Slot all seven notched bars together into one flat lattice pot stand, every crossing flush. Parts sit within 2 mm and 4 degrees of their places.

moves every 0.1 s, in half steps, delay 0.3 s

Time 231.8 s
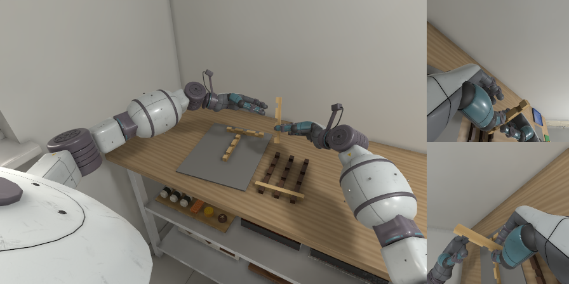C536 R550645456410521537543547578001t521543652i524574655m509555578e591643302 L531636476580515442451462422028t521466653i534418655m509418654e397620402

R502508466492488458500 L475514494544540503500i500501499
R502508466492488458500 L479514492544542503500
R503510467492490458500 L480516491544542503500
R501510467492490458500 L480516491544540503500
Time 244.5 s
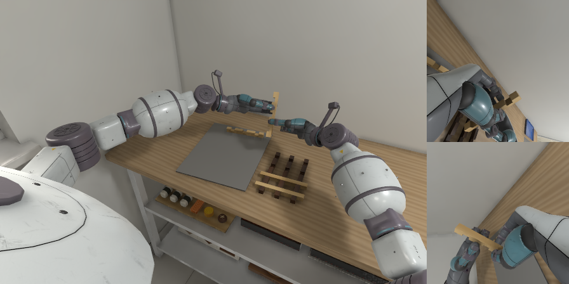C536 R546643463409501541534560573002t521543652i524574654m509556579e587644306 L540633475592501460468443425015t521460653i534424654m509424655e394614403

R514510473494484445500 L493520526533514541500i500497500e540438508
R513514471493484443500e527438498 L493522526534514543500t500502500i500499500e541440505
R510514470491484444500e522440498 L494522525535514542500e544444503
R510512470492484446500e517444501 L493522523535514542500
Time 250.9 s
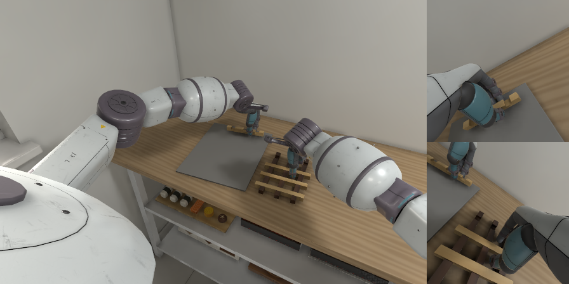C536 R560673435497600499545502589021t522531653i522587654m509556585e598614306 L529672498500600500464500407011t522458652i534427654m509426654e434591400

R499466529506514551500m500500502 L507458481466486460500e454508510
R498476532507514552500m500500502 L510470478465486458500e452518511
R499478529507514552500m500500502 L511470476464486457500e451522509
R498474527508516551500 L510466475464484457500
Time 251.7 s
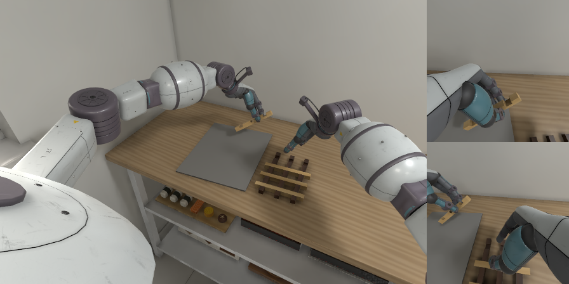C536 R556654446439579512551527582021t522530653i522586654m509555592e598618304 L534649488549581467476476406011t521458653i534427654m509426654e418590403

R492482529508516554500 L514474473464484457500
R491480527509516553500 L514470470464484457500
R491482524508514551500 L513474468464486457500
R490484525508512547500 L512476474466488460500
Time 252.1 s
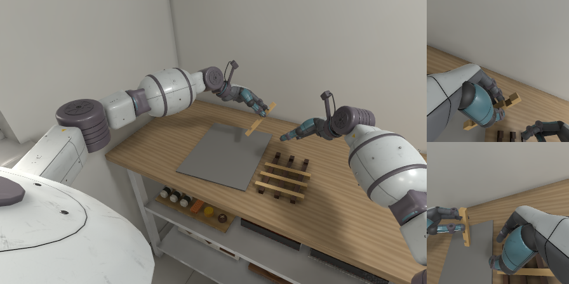C536 R554648453416549522546543578020t522530653i522586654m509554593e595627305 L537641483574551457476460412011t521458653i534427654m509426654e407598404

R490486522505512542500 L511480476469488465500
R493490519504510533500 L511484479476490473500
R494492513504508526500 L507486484484492477500e482524497
L505492492492496486500e492514498
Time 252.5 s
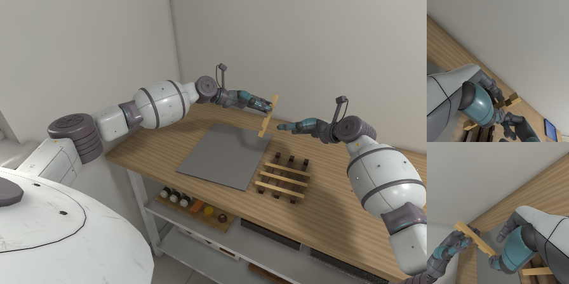C536 R552642459407512534535555576020t522530653i522586654m509554593e590639305 L541633476590512458471445422011t521458653i534427654m509426654e397610403

hold
R500498500
hold
hold
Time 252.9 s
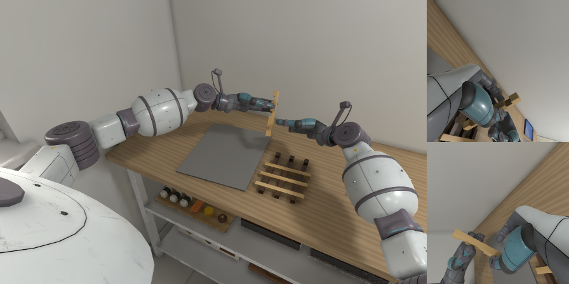C536 R551641461407501538531557576020t522530653i522586654m509554593e588643306 L542631474592500461468443424011t521458653i534427654m509426654e395613403

Lt502488497i499506498m499506497
hold
R497500499
hold
hold
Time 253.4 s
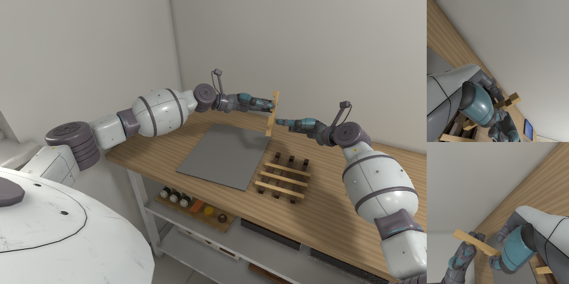C536 R551641461407501538531557576020t522530653i522586654m509554593e588643306 L542631474592500461468443425011t522458653i534427654m509426654e395613403

hold
R485502507503502501500t500503500i500498500
R471502513504506502500t500507500i501494500
R464504518504504502500t500510500i501491500
R471500513t499511500i501489500
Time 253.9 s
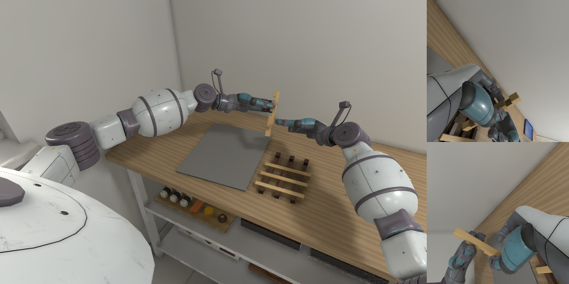C536 R551641461407501538532557576020t522530653i522586654m509554593e588643306 L542631474592500461468443425011t522458653i534427654m509427654e395613403

R482502509t500510500i501490500
Rt500502499i500498499
Rt501506498i501494498m500500497
Rt501511496i501490496m500499496
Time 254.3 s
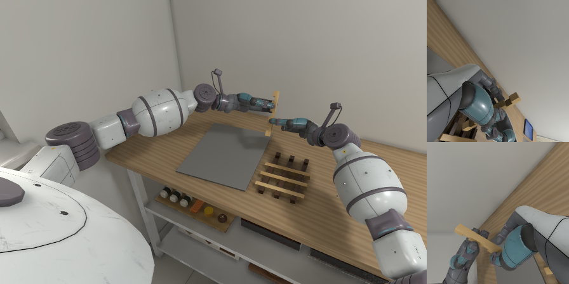C536 R544641464408499540532556576004t521540653i524576655m509554593e586645308 L542631475592500461468443425011t522458653i534427654m509427654e395613403

hold
Rt501511497i501490497m500500496
Rm500500496
Rm500500496
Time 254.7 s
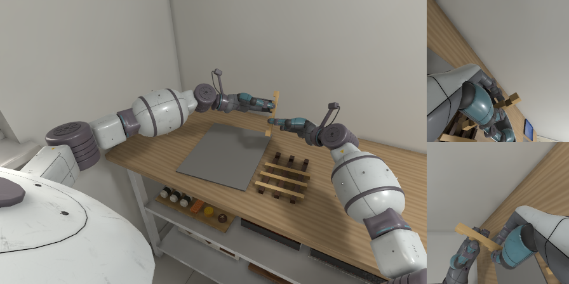C536 R544641464408499540533556576002t521542653i524574654m509554590e586645308 L542631474592500461468443425011t522458653i534427654m509426654e395613403

Rm500500496
hold
Rm500500496 Lt502491498i499504499m500504499
R500502500 L500502500t501497499i500502499m500501499
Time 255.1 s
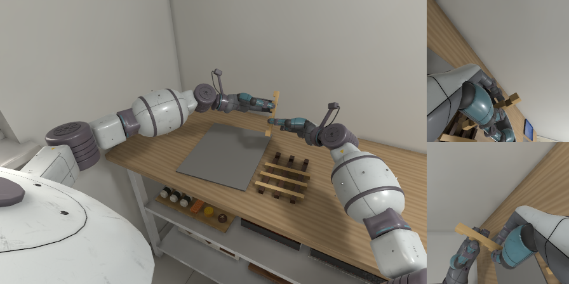C536 R544641464408499540533556576001t521543653i524574654m509554586e586645308 L542631474592500461468443425011t522458653i534427654m509426654e395613403

R500504500m500501497 L500504500t500501500i500499500m500499500
R500506500 L502506499
R503506498499500498500 L500506500t500501500i500499500m500499500
R525506487497498492500m500501499 L490504504i500499500m500499500
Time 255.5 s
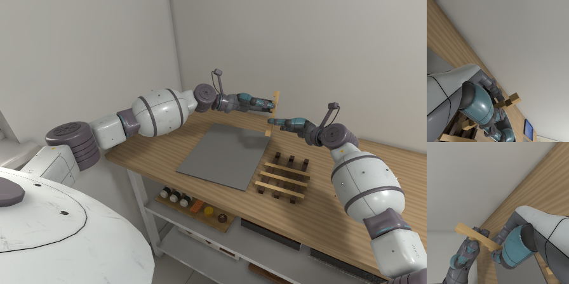C536 R544641464408499540533556576001t521543653i524574654m509554581e586645308 L542631474592500461468443425012t522459653i534427655m509426654e395613403

R545504477497496483500 L481500507t500503500i500497500m500497500
R545506477496492467500 L474496511501500502500t500507500i500492500m500493500
R528508480495488454500 L471494511500500504500i500492500m500493500
R519512486492486446500 L466490514504500510500t500504500
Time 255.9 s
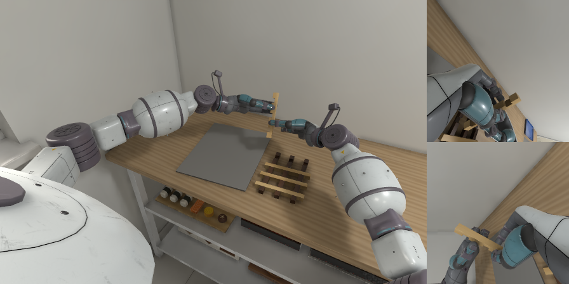C536 R546643463408501539533556576001t521543653i524574654m509555580e587644307 L542632475592500461468443425015t522461653i534425654m509425654e395614403

R515512486490484445500 L466488514507500515500
R517512485490484445500e515432512 L472484512508500521500
R518514484492486446500 L476484510509500522500
R518512484492486446500 L479482508509500522500
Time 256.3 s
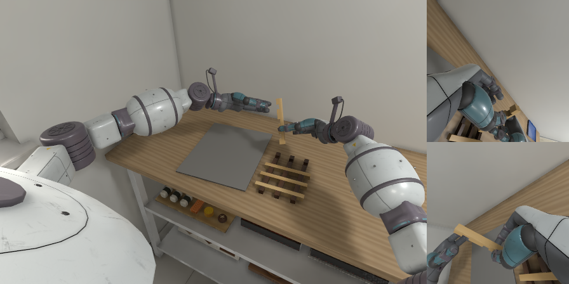C536 R553646459410530532543547577002t521543653i524574654m509556579e592635306 L536631477592504461470443424029t521467653i534417654m509417654e391612403

R514514484490486445500 L480484510509500522500
R512514485490484445500 L479482511509500522500e500442500
R510516486491484444500 L478484509511500521500e500444500
R510516486491486444500 L479484508510500520500
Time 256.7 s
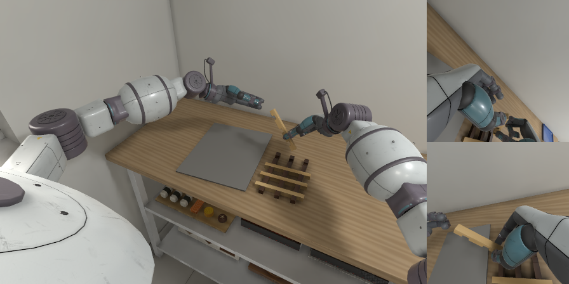C536 R557651455426565520550533580002t521543653i524574654m509556579e594622308 L530629479590519461478443420030t521467653i534417655m509417654e389602403

R509516485492486446500 L483486506507500519500
R509520485491486447500 L485488507506500517500
R509524485492486449500 L488486507507500515500
R507534489494488459500 L488490507507500515500
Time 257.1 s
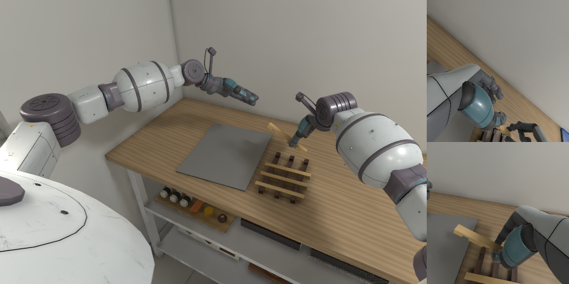C536 R561655451456590508552517584002t521543653i524574654m509556579e594613311 L525626481586535463486447417030t521467653i534417655m509417654e388591403

R505548492495492473500 L487490506506500513500
R502546496496496486500 L490492504505500511500
R499538498 L493494504504500510500
R500520500 L497496502
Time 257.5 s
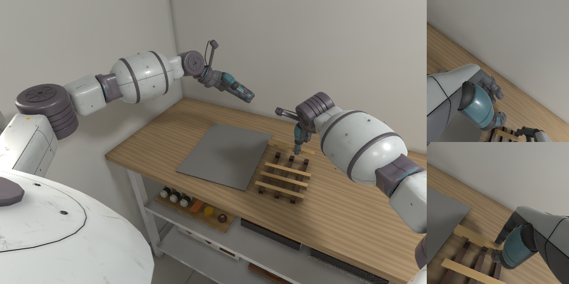C536 R565661448490600501547504588002t521543652i524574654m509556579e593608313 L522624483581546465492449414030t521467653i534417655m509417654e389585403

R500508500
hold
hold
R498502501502504499500
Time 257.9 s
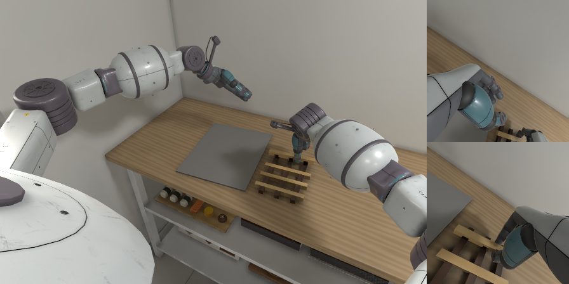C536 R566669447496600499545502589002t521543652i524574654m509556579e592610313 L521623484578552466495451413030t521467653i534417655m509417654e390582402

R498506501502506496500
R498512501
R500512500501502497500t503510497
R500512500
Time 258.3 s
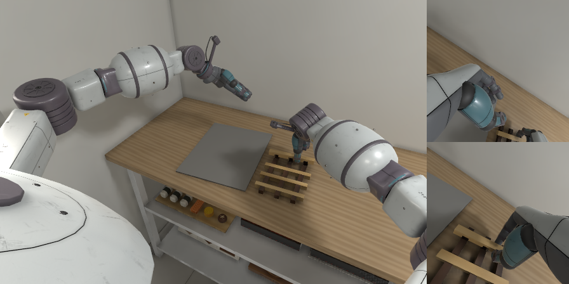C536 R565669447497600500546502589002t521543652i524574654m509556579e592610313 L520623484578552466495451413030t521467653i534417655m509417654e390582402

R500510500
hold
hold
hold
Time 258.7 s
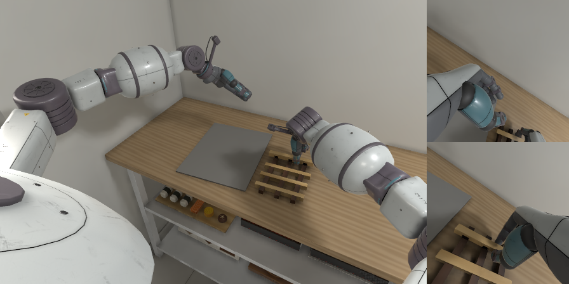C536 R565672447499600500548500588002t522543652i524574654m509556579e592611314 L521623484578552466495451413030t521467653i534417655m509417654e390582402

R502502499500500504500
R503506498503500508500
R504506500504500507500
R501504502
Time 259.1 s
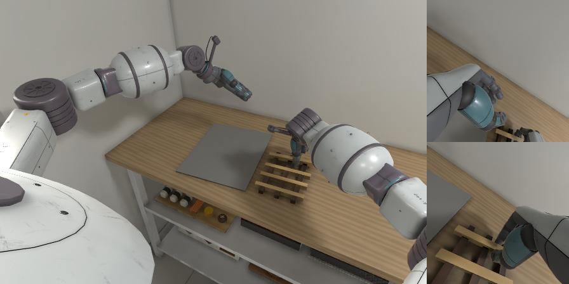C536 R565673447499600500548500588002t522543652i524574654m509556579e592612314 L521623484578552466495451413030t521467653i534417655m509417654e390582402

hold
R497502499
R499502498
R501502497
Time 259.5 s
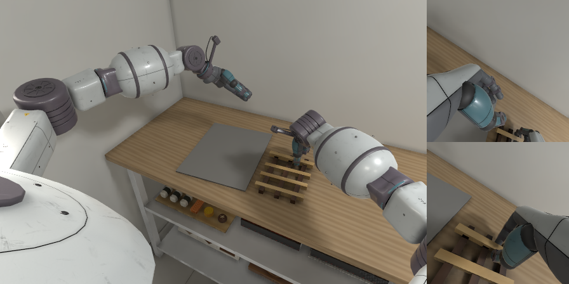C536 R566674447495600502548501588002t522543652i524574654m509556579e593613312 L521623484578552466495451413030t521467653i534417655m509417654e390582402

R503502498
R503504501
R501506502
R498506501499500503500
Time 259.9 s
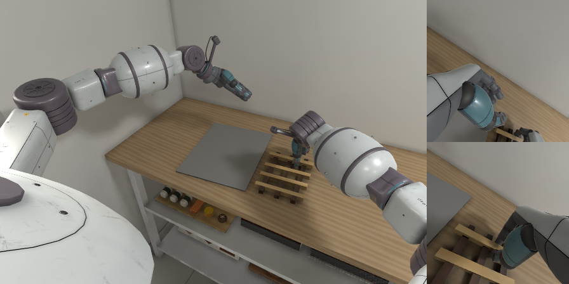C536 R566674447495600502548501588002t522543652i524574654m509556579e593613312 L520623484578552466495451413030t521467653i534417655m509417654e390582402

R500508500
R500508500502500503500
hold
hold
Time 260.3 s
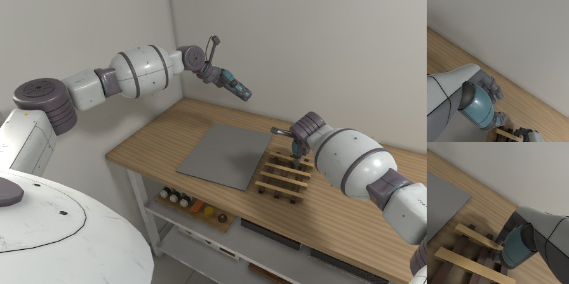C536 R566675447494600502548501588002t522543652i524574654m509556579e593614312 L520623484578552466495451413030t521467653i534417655m509417654e390582402

hold
R498498501496498493500
R498492501492496486500
R498492504
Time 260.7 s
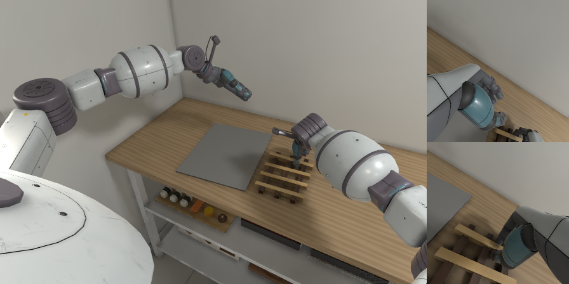C536 R566675447492600503548501588002t522543652i524574654m509556579e593615312 L521622483578552466495451413030t521467653i534417655m509417654e390582402

R499496503497500495500
R500500500
R499500498
hold
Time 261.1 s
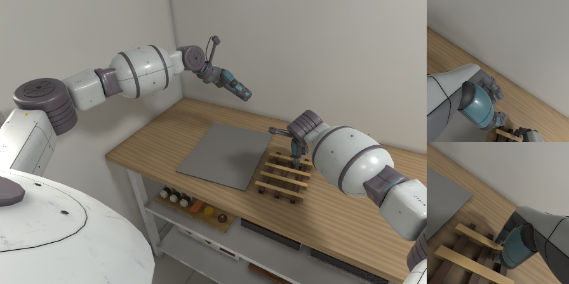C536 R565674447498600499546501589002t522543652i524574654m509556579e591612314 L520623484578552466495451413030t521467653i534417655m509417654e390582402

R501502497
R502502499
R503502501
R501504502501500502500
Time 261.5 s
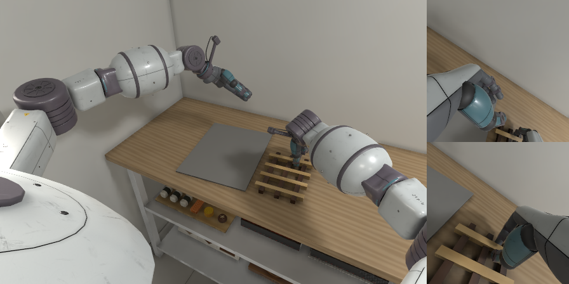C536 R565675447499600499547501588002t522543652i524574654m509556579e591612314 L521623484578552466495451413030t521467653i534417655m509417654e390582402

R500506500
R500508500501500502500
R500508500502500503500
hold
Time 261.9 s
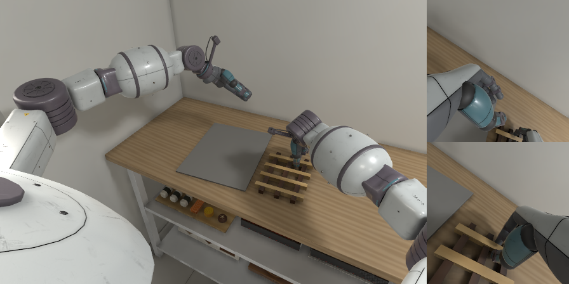C536 R566675447499600499547501588002t522543652i524574654m509556579e592613314 L520623484578552466495451413030t521467653i534417655m509417654e390582402

hold
hold
hold
hold
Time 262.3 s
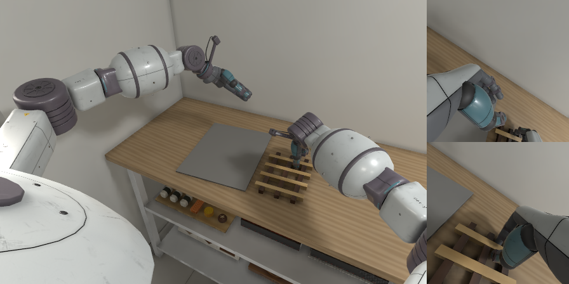C536 R566676447497600500547501588002t522543652i524574654m509556579e592614313 L520623484578552466495451413030t521467653i534417655m509417654e390582402

Rt501505499i501495499
Rt500499500i500499500
Ri500501500
Rt500499500
Ri500501500
Rt501499500i500502500
Rt500497500i499504500
Rt500496500i499505500
Rt500498500
Rt500499500i499504500
R500484500
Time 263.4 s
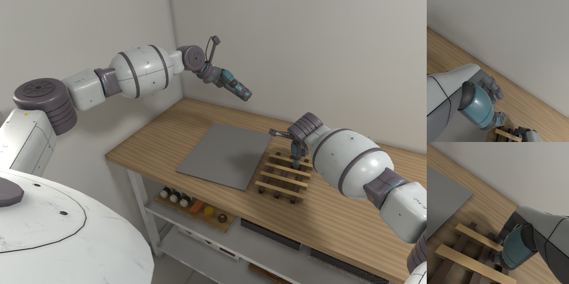C536 R566676447497600500547501588006t522539653i524577654m509556579e592614313 L520623484578552466495451413030t521467653i534417655m509417654e390582402

R502452499
R510424486500498500500t500499500i500500501m500499505
R523414465499496498500t500498500m500498508
R539420445499496498500m500498509
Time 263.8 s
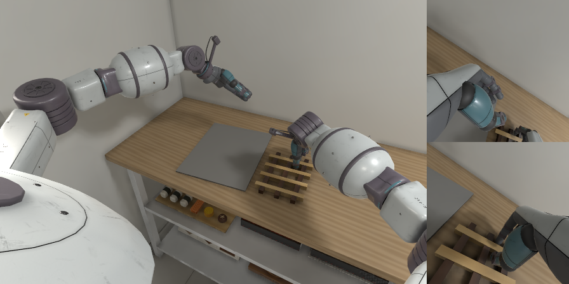C536 R566674447497600500547501588010t522538653i523581654m509556579e592613313 L521623484578552466495451413030t521467653i534417655m509417654e390582402

R548428433499494498500t500498501m500498505
R552440428499494498500m500499504
R549444432499494498500m500500503
R541452441
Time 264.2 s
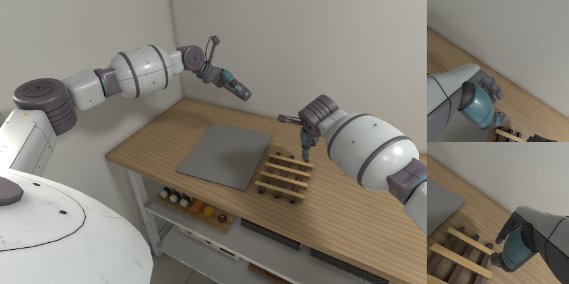C536 R571657439498600500544500590010t522536653i523581655m509553587e598606307 L520622484578552466495451413030t521467653i534417655m509417654e390582402

R533460454498496501500m500501502
R521474470
R510488486m499501502
hold
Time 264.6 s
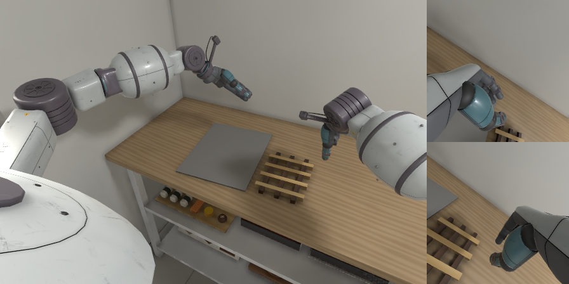C536 R581646425500600501541500591011t521535654i523581655m509553591e607601292 L521622484578552466495451413030t521467653i534417655m509417654e390582402

R499502503499500498500m500501501
hold
R500500500
hold
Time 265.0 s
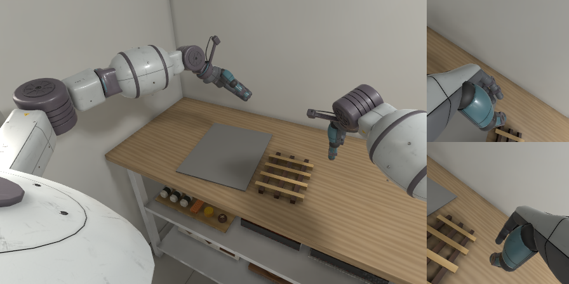C536 R583643423500600500540500592012t521535654i523581655m508554593e609599288 L520623484578552466495451413030t521467653i534417655m509417654e390582402

hold
hold
hold
hold
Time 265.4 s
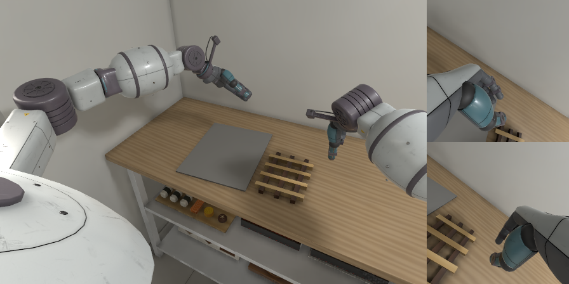C536 R583643423500600500540500592012t521535654i523581655m509554593e608599288 L521622484578552466495451413030t521467653i534417655m509417654e390582402

hold
hold
hold
hold
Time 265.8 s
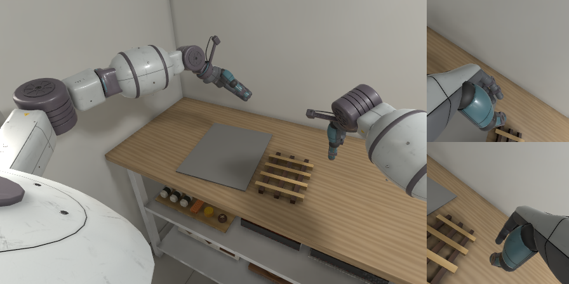C536 R583643423500600500540500592012t521535654i523581655m509554593e608599288 L520623484578552466495451413030t521467653i534417655m509417654e390582402

hold
hold
hold
hold
